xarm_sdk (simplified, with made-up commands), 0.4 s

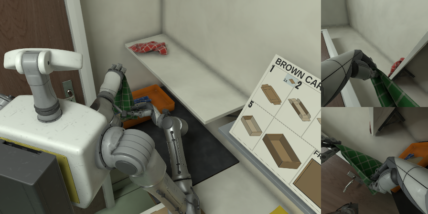R 487 -27 207, -38 92 -7, 93 38 0, 0, tips 17 39 135, 26 54 136, 7 55 137, -11 52 132. L 518 15 370, 90 24 -36, -40 12 -91, 0, tips 19 -54 133, 25 -69 135, 7 -68 135, -11 -64 132. Base. Camera -462 -523 1108, 72 27 -64, 34 -94 -1
right.set_servo_cartesian([487.0, -26.8, 207.1, -179.7, -86.1, 112.0])
right.set_gripper_position(0)
right.move_thumb(16.6, 39.5, 135.5)
right.move_index(25.8, 54.4, 135.8)
right.move_middle(6.6, 54.5, 137.0)
right.move_ring(-11.2, 51.6, 131.9)
left.set_servo_cartesian([517.6, 15.2, 370.3, -111.8, 12.0, -79.8])
left.set_gripper_position(0)
left.move_thumb(19.2, -54.4, 133.5)
left.move_index(24.6, -68.6, 135.1)
left.move_middle(6.8, -67.9, 134.7)
left.move_ring(-11.4, -64.4, 131.7)
base.move(0.0, 0.0, 0.0)

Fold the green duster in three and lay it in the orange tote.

right.set_servo_cartesian([487.2, -26.8, 206.9, -179.8, -86.1, 112.1])
right.move_thumb(18.7, 58.7, 129.2)
right.move_index(22.3, 43.5, 131.9)
right.move_middle(5.7, 47.4, 133.2)
right.move_ring(-11.2, 50.9, 131.8)
left.set_servo_cartesian([517.6, 15.1, 370.4, -111.8, 12.0, -79.8])
left.move_thumb(19.2, -57.3, 132.2)
left.move_index(24.2, -65.9, 134.4)
left.move_middle(6.8, -67.8, 134.7)
